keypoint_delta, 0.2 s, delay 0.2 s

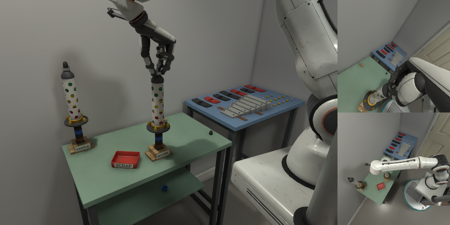R -48 212 851, 1 100 2, 76 -2 64, 17, tips 16 49 175, 34 84 177, 8 89 178, -14 58 83, -30 58 75. Base. Camera 1330, 0 42 91, 100 0 0

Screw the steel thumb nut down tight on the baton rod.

R499499502489499507512499486t501497500i500503500m500503499r500499502l500499502 B500500500
